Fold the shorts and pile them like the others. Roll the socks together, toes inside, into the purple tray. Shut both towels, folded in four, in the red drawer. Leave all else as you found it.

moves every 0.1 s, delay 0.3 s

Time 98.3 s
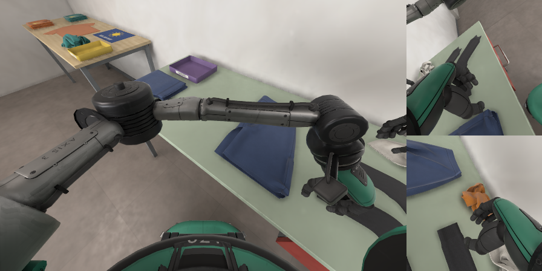C553 R641584308500600500504500600037t515521624i521573625m504573625r488573622l472575609e620559210 L566584268500600500415500553036t515479624i521427625m504427625r488427622l473425610e464544296 E500546

B501527417
B501527420
B501526423
B500524428
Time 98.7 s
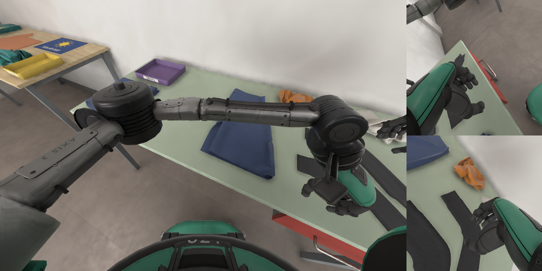C553 R641584308500600500504500600037t515521624i521573625m504573625r488573622l472575609e620559210 L566584268500600500415500553036t515479624i521427625m504427625r488427622l473425610e464544296 E500546

B500522433
B500520440
B500518447
B500515456
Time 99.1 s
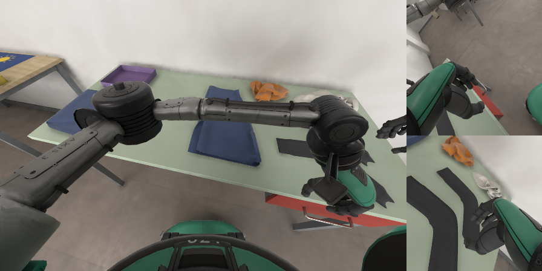C553 R641584308500600500504500600037t515521624i521573625m504573625r488573622l472575609e620559209 L566584268500600500415500553036t515479624i521427625m504427625r488427622l473425610e465544296 E500546

B500512464
B500509473
B500506483
B500502492
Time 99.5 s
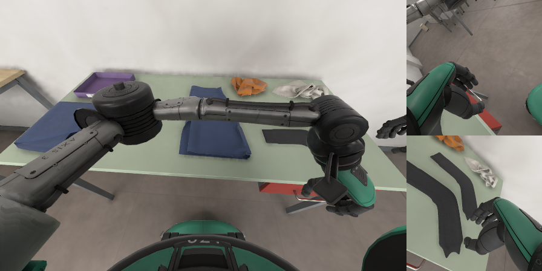C553 R641584308500600500504500600037t515521624i521573625m504573625r488573622l472575609e620559208 L566584268500600500415500553036t515479624i521427625m504427625r488427622l473425610e465544297 E500546

hold
hold
hold
hold
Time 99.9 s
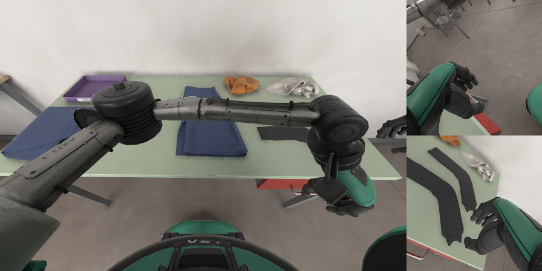C553 R641584308500600500504500600037t515521624i521573625m504573625r488573622l472575609e619559207 L566584268500600500415500553036t515479624i521427625m504427625r488427622l473425610e465544297 E500546

R496499501 L493499503500497500500e492492504
R493499502 L487498506500494500500e484484507
R489500503 L480498510500490500500e474485508
R486500504 L474497512500488500500e468492507
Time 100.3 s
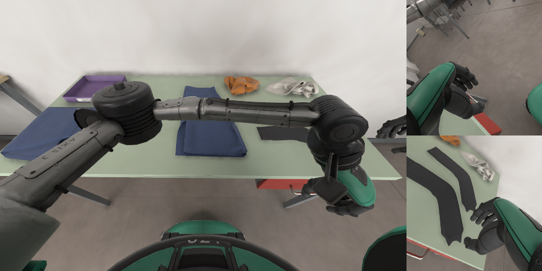C553 R641584308500600500504500600037t515521624i521573625m504573625r488573622l472575609e619559207 L566584268500600500415500553036t515479624i521427625m504427625r488427622l473425610e465544297 E500546

R483500504 L469498514500486500500e463500506
R482499505500499500500 L468497516500485500500e462502504
R482499505 L468498516500485500500e462499502
R482499505 L468498516500485501500e462495500
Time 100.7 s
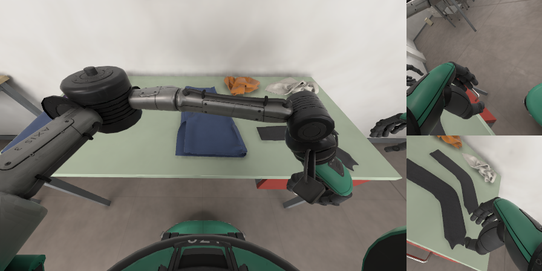C553 R637584309500600500504500600037t515521624i521573625m504573625r488573622l472575609e619559207 L557583272500600501408500540036t515479624i521427625m504427625r488427622l473425610e455539300 E500546

R482500505 L467498516499485501500e462495498
R481500506 L467498516500485500500
R481500506 L466499516500485500500
R481499506500499500500 L466499517500485501500
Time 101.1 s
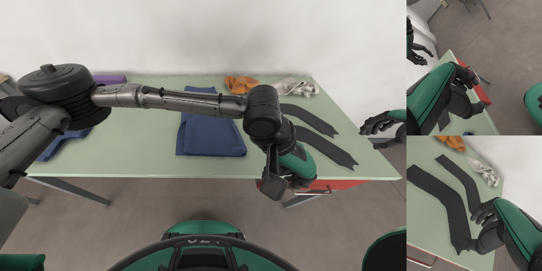C553 R629584311500600500503500600037t515521624i521573625m504573625r488573622l472575609e619558207 L543582279500600501402500518036t515479624i521427625m504427625r488427622l473425610e439538301 E500546

R481499505 L466499517500485501500
R481500505 L467499517500485501500
R480500506 L466499517500485501500
R480500506 L466499517500485500500
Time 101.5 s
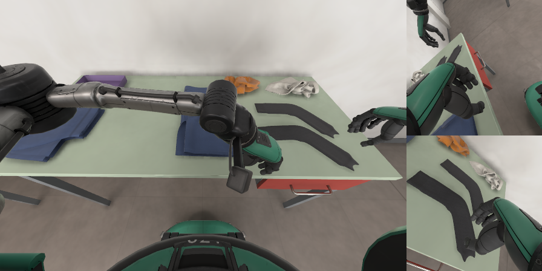C553 R621584314501600500502500600037t515521624i521573625m504573625r488573622l472575609e620557208 L529582286501600500400501496036t515479624i521427625m504427625r488427622l473425610e423537298 E500546

R480499506 L466499517500485500500e467495482
R480499506 L465499517500485501500
R480500506500499500500 L465499517500485501500
R480500506e505490506 L465500517499485500500
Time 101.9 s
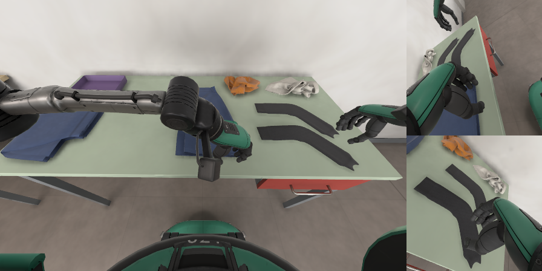C553 R613584316500600500502500600037t515521624i521573625m504573625r488573622l472575609e621556210 L515581293501600500403501474036t515479624i521427625m504427625r488427622l473425610e408537292 E500546

R480500506 L465500518500484500500
R480500506 L464500518500485501500
R480500506 L464500518500485501500
R479500507500499501500 L465500517500485501500
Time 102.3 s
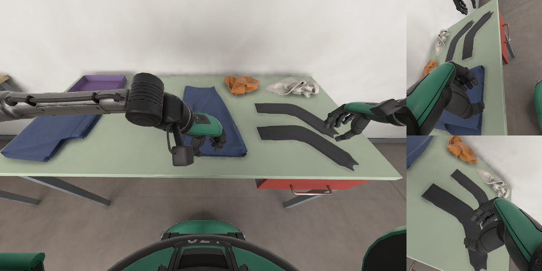C553 R605584319501600500501500600037t515521624i521573625m504573625r488573622l472575609e623553214 L500581301501600500411501454036t515479624i521427625m504427625r488427622l473425610e395536283 E500546

R479500507 L465500518500485500500
R479500507500498500500 L464501518500485500500
R478500506500498500500 L463502518500485501500
R478501506500498500500 L463502518500485501500
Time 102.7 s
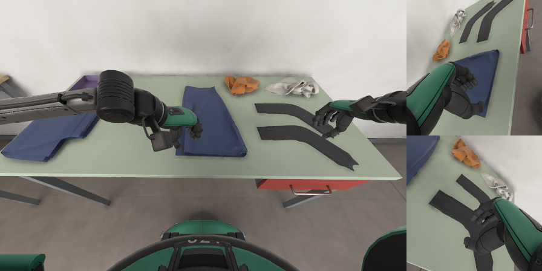C553 R596584322500600500501500600037t515521624i521573625m504573625r488573622l472575609e625549218 L486581308500600500424500435036t515479624i521427625m504427625r488427622l473425610e385535272 E500546

R478502507500498500500 L463503519500484500500
R478502507500498500500 L462504519500484500500
R478501508 L462504519500485501500
R477502507500498501500 L462504519500485501500
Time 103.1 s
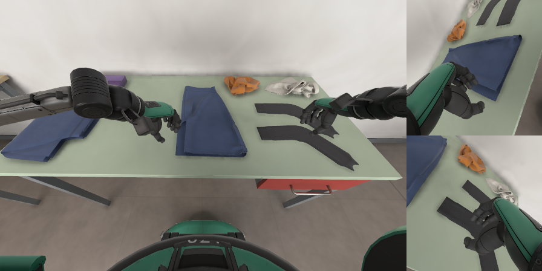C553 R587584325500600500498500600037t515521624i521573625m504573625r488573622l472575609e626544224 L470582316500600500440500420036t515479624i521427625m504427625r488427622l473425610e378535262 E500546

R476502507500498501500 L462505520500485500500
R477502507500498500500 L462505520500485500500
R479502507500498500500 L465504518500486501500
R481502507 L469504515500488501500
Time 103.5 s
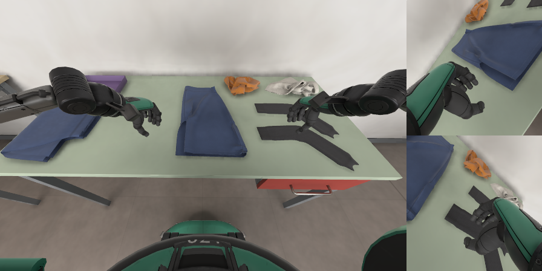C553 R579585328500600500496500600037t515521624i521573625m504573625r488573622l472575609e627535233 L456584323500600500457500410036t515479624i521427625m504427625r488427622l473425610e375535253 E500546

R486502505 L476503512501491500500
R490501503500499500500 L483502508501493500500
R495500501 L491501504
hold
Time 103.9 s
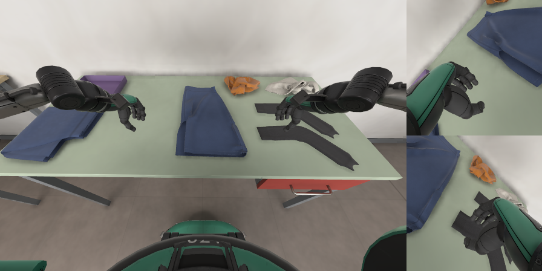C553 R569586331500600499493501600037t515521624i521573625m504573625r488573622l472575609e626525242 L440586332500600499477500403036t515479624i521427625m504427625r488427622l473425610e373535249 E500546

R500500500
hold
hold
hold
hold
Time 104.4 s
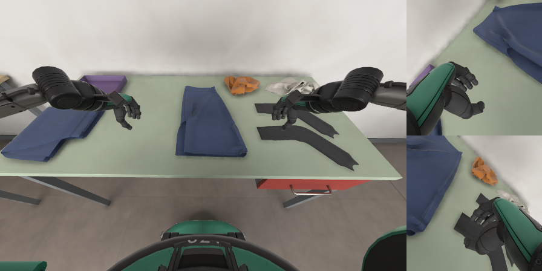C553 R567586332500600500492500600037t515521624i521573625m504573625r488573622l472575609e625522245 L437587333500600500482500402036t515479624i521427625m504427625r488427622l473425610e373535247 E500546

hold
L501500500
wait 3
R501499500 L500499500
R504499501501501500500
R508499502501502500500
R514499503501504500500
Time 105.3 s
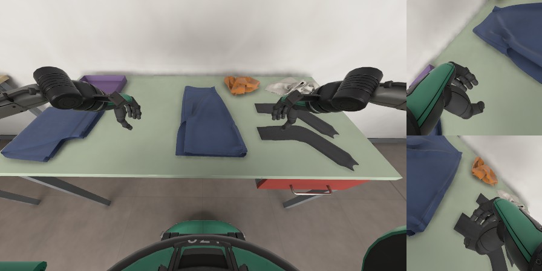C553 R567586332500600500492500600037t515521624i521573625m504573625r488573622l472575609e625522245 L437587333500600500482500402036t515479624i521427625m504427625r488427622l473425610e373535248 E500546

R520498504501506501500
R524498505501507501500
R528500505501507501500e503511487
R530501505501508502500e503513486
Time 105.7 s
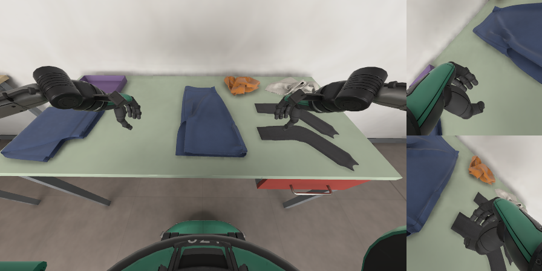C553 R570586333500600501495499600037t515521624i521573625m504573625r488573622l472575609e625524243 L437586333500600500482500402036t515479624i521427625m504427625r488427622l473425610e373535248 E500546

R530502505502509503500e502517486
R528505505501509503500e501520487
R525507505501509504500e500517490 Le500497500
R519510506500508506500
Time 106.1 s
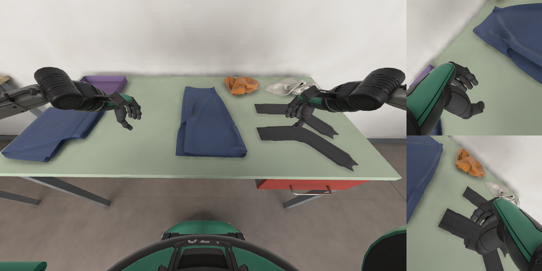C553 R581586335498600502506498600037t515521624i521573625m504573625r488573622l472575609e627529238 L437587334500600500481500402036t515479624i521427625m504427625r488427622l473425610e373535248 E500546

R512512508501506507500e496535496
R504516509500504507500e493548501
R491518515501501509500e490554509
R478521520500499509500e487549519
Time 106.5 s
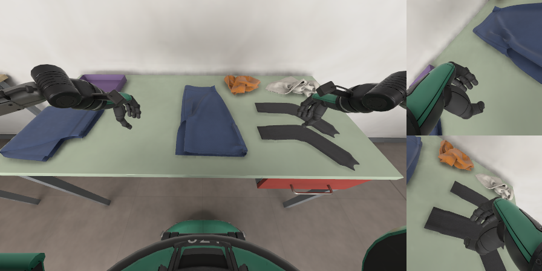C553 R591588336493600504517497598037t515521624i521573625m504573625r488573622l472575609e627534233 L437586333500600500481500402036t515479624i521427625m504427625r488427622l473425610e373533247 E500546

R471517522499497508500e486538523
R467511522500495506500e486527525
R460508521501493505500e484523528
R456504521501492503500e483518531
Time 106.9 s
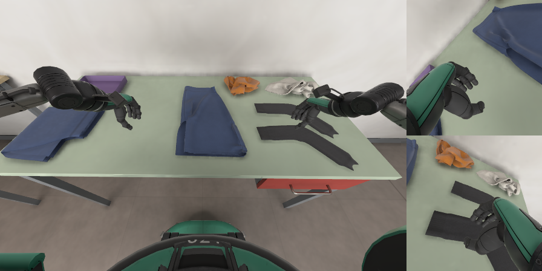C553 R589596342481598504522500598037t515521624i521573625m504573625r488573622l472575609e624553236 L437586333500600500482500402036t515479624i521427625m504427625r488427622l473425610e373533248 E500546

R454500522501491502500e483513533
R453497521502490501500e482509533
R454494519502490500500e483504531
R456491516502490499500e483500530
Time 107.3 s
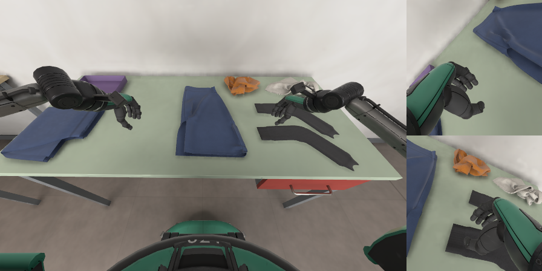C553 R573600351474596501512502599037t515521624i521573625m504573625r488573622l472575609e617563248 L437586333500600500482500402036t515479624i521427625m504427625r488427622l473425610e373533248 E500546

R459491513502490498500e484498528
R464490511503491497500e486496524
R471491509503493497500e488495520
R476492507502494497500e490495516
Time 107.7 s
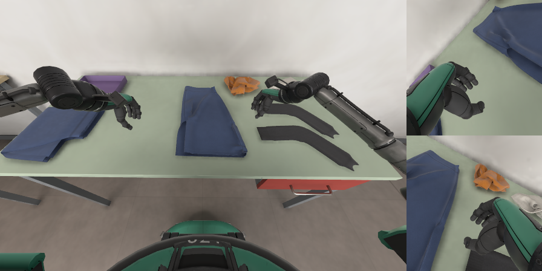C553 R554598359474596499498500600037t515521624i521573625m504573625r488573622l472575609e610565262 L437587333500600500482500402036t515479624i521427625m504427625r488427622l473425610e373533248 E500546

R482494504502496498500e492496512
R489496502501497499500e495497507
R494498501
hold
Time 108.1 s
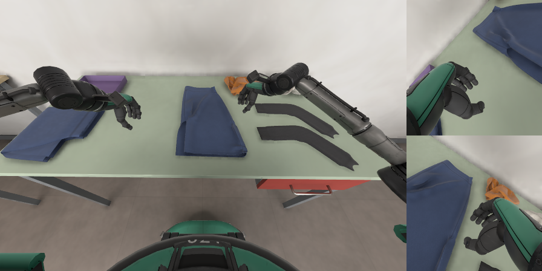C553 R541594363478598499486498599037t515521624i521573625m504573625r488573622l472575609e604563271 L437587333500600500482500402036t515479624i521427625m504427625r488427622l473425610e373533248 E500546

hold
hold
hold
hold
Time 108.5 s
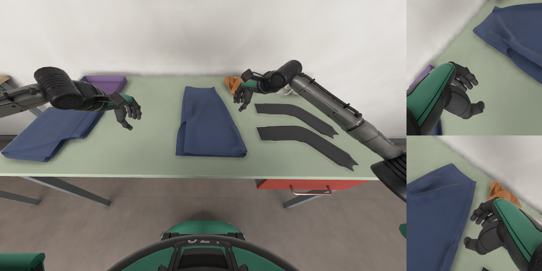C553 R538593364479598499483497599037t515521624i521573625m504573625r488573622l472575609e602563273 L437587333500600500482500402036t515479624i521427625m504427625r488427622l473425610e373533248 E500546

R501499500
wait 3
Rt500494500i500506500m500506500r500506500l500506500 L504500504t500506500i500495500m500494500r500494500l500494500
Rt500489500i500511500m500511500r500512500l500510500 L509500510500500499500t500511500i500489500m500489500r500489500l500489500
R499500501t500484500i500515500m500515500r500515500l501512500 L515501516500500498500t500516500i500485500m500485500r500485500l500486499
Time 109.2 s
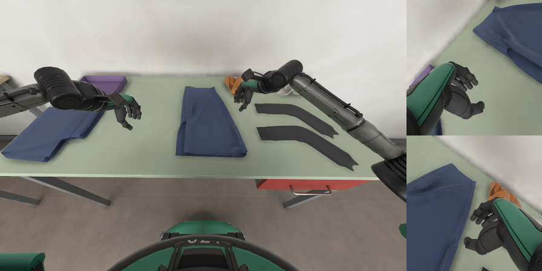C553 R538593364479598500483497599037t515521624i521573625m504573625r488573622l472575609e603563273 L437587333500600500482500402036t515479624i521427625m504427625r488427622l473425610e373533248 E500546

Rt500483500i500517500m500517500r500517500l501512498 L519501520500500497500t500517500i500483500m500484500r500483500l500486497
R498501502t500482500i500517500m500517500r500517500l500512496 L521502522500500497500t500518500i500483500m500483500r500485500l500487495
R498502502t500483498i500516499m500517500r500516500l500513495 L522502522500500497500t500517499i500485499m500483500r500486500l500490496
R497502502r500511499 L522503522500500497500i500490499l500492496
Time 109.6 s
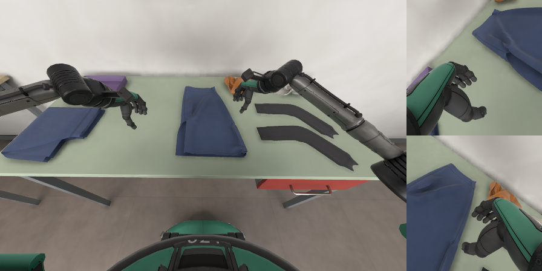C553 R538593365479598500483497599058t515510624i521584625m504584625r487584622l472585609e603563273 L440587337502600500482500402058t515489624i521416625m504416625r488416622l472413610e374534253 E500546

R497502502t500495499l500505497 L521504521500500497500r500493500l500494497
R496503502r500502500l499503498 L521505520501500497500
R496503502 L521505519501500496500
R496503503 L520506518r500499500
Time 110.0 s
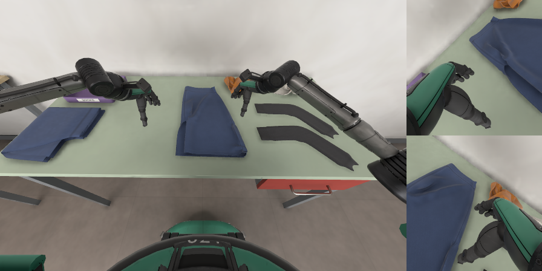C553 R537594365479598499483497599096t515489623i521606624m504606625r487606622l473602604e602563274 L451588348506600499481500402096t515511623i521395624m503395626r487397622l472398604e380535264 E500546

R496504503 L519507517501500497500
R495505503 L519508516501500497500
R494505502 L519508516500500496500
R494505503 L519507515500500496500
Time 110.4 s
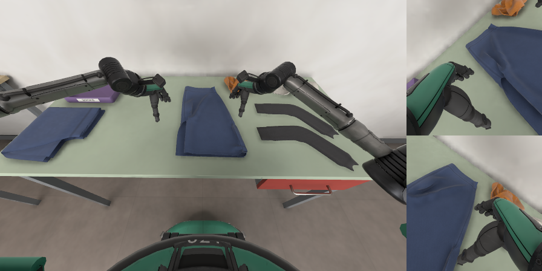C553 R535596367479598499483497599096t515488623i521606624m504606625r487607622l473601604e600564275 L460591356511599499481501402096t515512623i521394624m503394626r487393622l472396603e386537273 E500546

R495506503501500499500 L519508514501500497500
R495506503 L519509513501499497500
R494506503500500500500 L519510512500499497500
R494507503 L518510511500500497500
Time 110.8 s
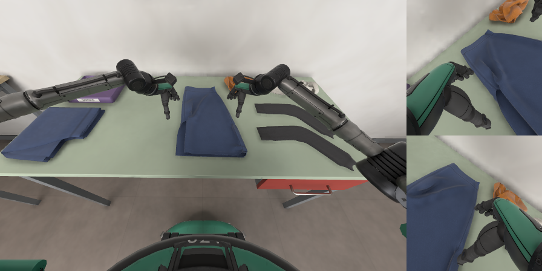C553 R533598368479598500483497599096t515488623i521606624m504606625r487607622l473601604e598565276 L468594362516599499481502402096t515512623i521394624m503394626r487393622l472396603e392540280 E500546

R494508504 L519512511
R492511504 L520515511
R490513505 L521518510
R490517505 L518521509
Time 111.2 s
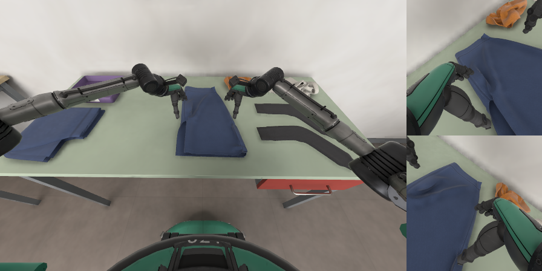C553 R531601369480598500483497599096t515488623i521606624m504606625r487607622l473601604e596566277 L476599367520598499482503402096t515512623i521394624m503394626r487393622l472396603e399543285 E500546

R492519504 L515523507
R494519502 L509523504e511508505
R498518500 L504520501
R499516500 L500515500
